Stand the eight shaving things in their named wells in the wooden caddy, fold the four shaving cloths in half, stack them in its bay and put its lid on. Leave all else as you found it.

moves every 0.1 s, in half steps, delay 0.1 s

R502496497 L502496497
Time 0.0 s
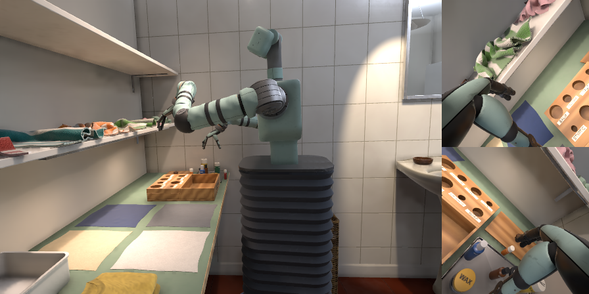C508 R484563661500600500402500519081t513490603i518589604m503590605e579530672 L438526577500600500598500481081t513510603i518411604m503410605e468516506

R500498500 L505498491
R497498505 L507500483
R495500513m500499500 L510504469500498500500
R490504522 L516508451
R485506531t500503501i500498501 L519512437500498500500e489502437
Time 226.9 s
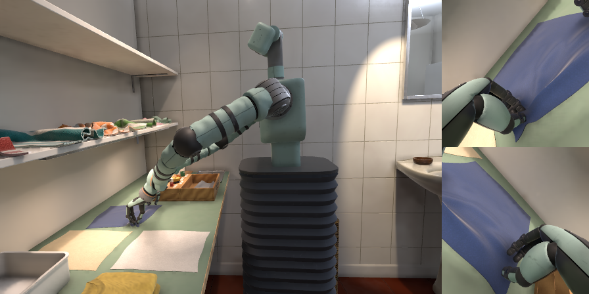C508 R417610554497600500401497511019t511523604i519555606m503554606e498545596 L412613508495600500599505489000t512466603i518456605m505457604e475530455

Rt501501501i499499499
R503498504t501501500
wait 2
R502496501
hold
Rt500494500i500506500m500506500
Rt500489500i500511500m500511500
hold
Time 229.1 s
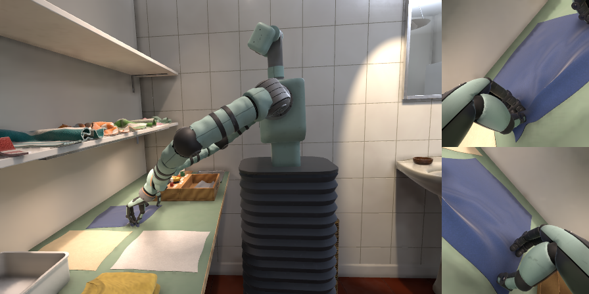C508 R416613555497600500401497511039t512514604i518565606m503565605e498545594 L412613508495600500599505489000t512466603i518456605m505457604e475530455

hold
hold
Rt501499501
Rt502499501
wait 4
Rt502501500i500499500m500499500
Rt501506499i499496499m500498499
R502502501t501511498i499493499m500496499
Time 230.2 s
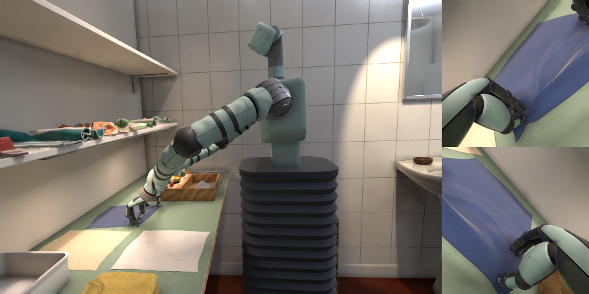C508 R416613555497600500401497511039t512514605i518565606m503565605e498545594 L412613508495600500599505489000t512466603i518456605m505457604e475530455

Rt502514498i499492499m500495499
Rt502511498
Rt501505500
R502500501t500501500
R502502501t500498501i500501501
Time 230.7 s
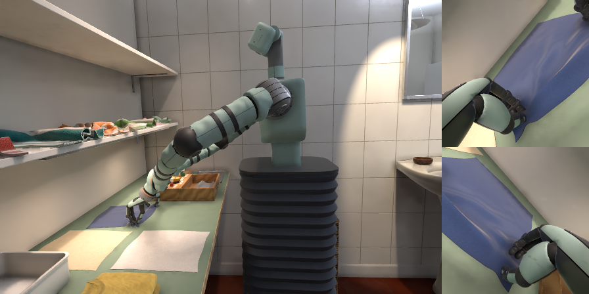C508 R416613555497600500401497511021t513524603i517557604m503560604e498545594 L412613508495600500599505489000t512466603i518456605m505457604e475530455

Rt500495501i501504501m500501501
Rt500493501i501505501m500502501
R501504503t500494501i501503500m500500501
Rt500493501i500501500
Rt500493502
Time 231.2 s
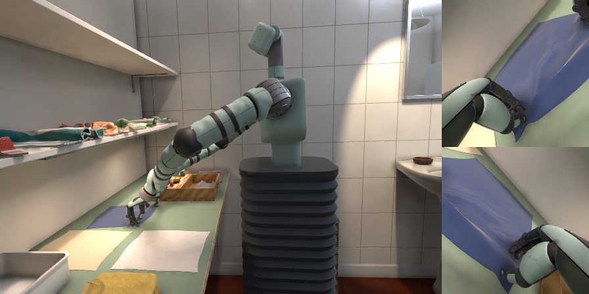C508 R416613555497600500401497511025t513523603i518560605m503560605e498545593 L412613508495600500599505489000t512466603i518456605m505456604e475530455

Rt500493502m500501500
R503502502t500496501i500498500m500499500
R503504502t500503499i500496499m500498499
R502504501t501511497i500491498m500495499
Rt501514496i500490497m500494498
Ri500493498m500496499
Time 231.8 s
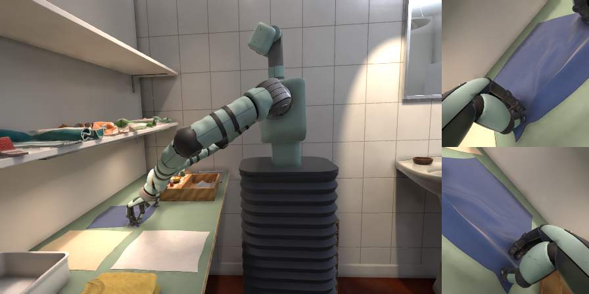C508 R416613555497600500401497511017t513526603i518554604m503557604e498545593 L412613508495600500599505489000t512466603i518456605m505456604e475530455

Rt501506499i500497500m500497500
Rt500498502i500502502m500499501
Rt499494503
Ri500503501
Rm500499501
Rt499496502
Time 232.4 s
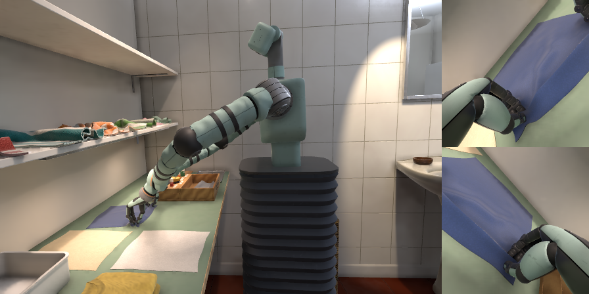C508 R415613555496600500401496511008t513532602i518551604m503554604e498545593 L412613508495600500599505489000t512466603i518456605m505456604e475530455

Rt499495502
Ri500501501
hold
Rt500494501i500501500
Rt499492501i500503500m500502500
R503502502t499491501m500503500
Rt499491502
Rt500490502i500502501m500503501
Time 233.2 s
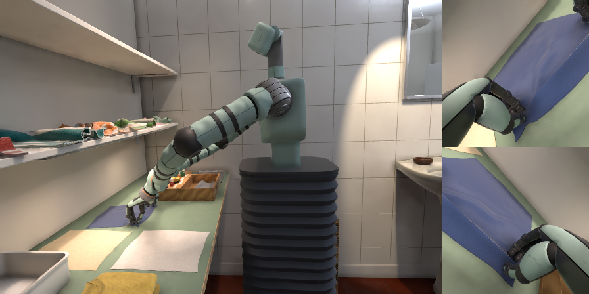C508 R415613555496600500401496511013t513529603i518555605m503554604e498545593 L412613508495600500599505489000t512466603i518456605m505456604e475530455

Rt500494502
Rt500501500i500498499m500499500
Rt501507498i500494498m500497499
Rt501509498i500493498m500496499
Rt501511497i500493498m500496499
R502500501t502517493i499489496m500493498
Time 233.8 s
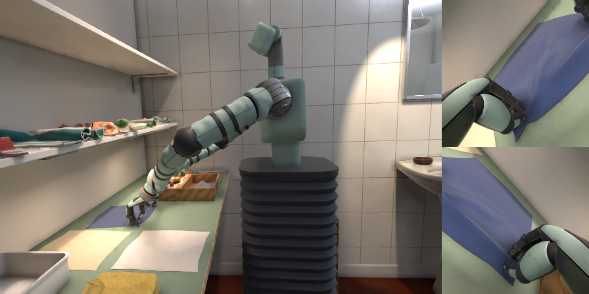C508 R416613555497600500401497511007t514533602i518550604m503554604e498545593 L412613508495600500599505489000t512466603i518456605m505456604e475530455

Rt502520490i499487495m500491497
R502500501t502520489i499486494
R502500501t502518491i499486495m501494498
Rt502516493i500488496m501495499
Rt502517491i500487495
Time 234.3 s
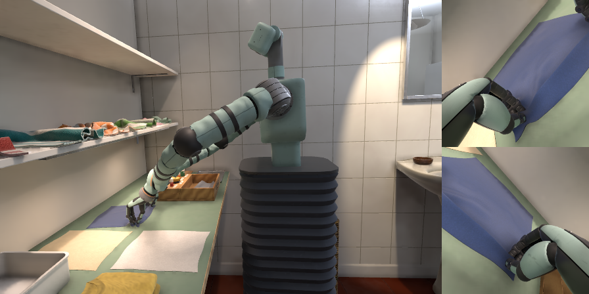C508 R415614555496600500401496511000t513536601i516548603m504549603e498545592 L412613508495600500599505489000t512466603i518456605m505456604e475530455

Rt502517492m500494498
Rt502520490i499485494m500493498
R502502501t503523488i499483493m500492497
Rt503524487i499483492
Ri500482491m500492496
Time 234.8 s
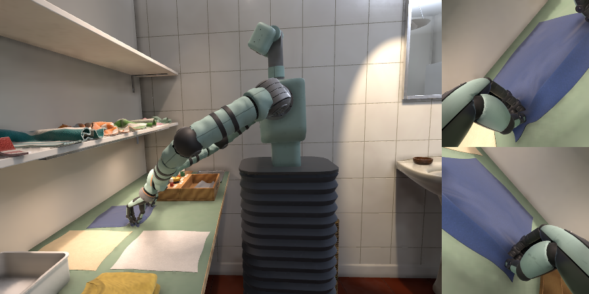C508 R415613555496600500401496511000t514536602i517547604m504548604e498544592 L412613508495600500599505489000t512466603i518456605m505456604e475530455

Rt503525486
R501502503
hold
hold
hold
R503500502
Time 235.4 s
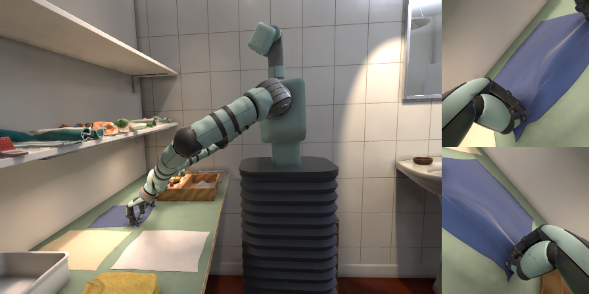C508 R415613555496600500401496511000t513537602i516548604m503547604e498544592 L412613508495600500599505489000t512466603i518456605m505456604e475530455

R505494503 L504494500
R508484502500498500500 L507484499501498498500
R514466499500496500500 L512466500501496498500
R523450497 L519448499499496497500
R531440497500498500500 L529438498
